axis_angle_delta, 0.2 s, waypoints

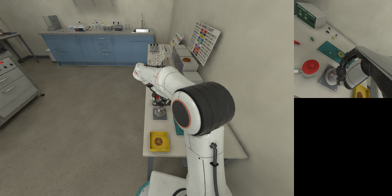R 578 199 131, 0 1 -100, 19 -98 -1, 48, tips 20 31 177, 34 99 178, 9 100 178, -14 59 84, -31 58 76. Camera 23 176 682, 72 17 -68, 23 -97 0

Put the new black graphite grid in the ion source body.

position: 0.0 0.0 -0.2; rotation: -0.10 -0.99 -0.02 0.1; gripper: 3.3; thumb: 0.2 0.5 0.0; index: 0.0 -0.3 -0.1; middle: 0.0 -0.3 0.0; ring: 0.0 0.0 0.0; little: 0.1 0.0 0.0
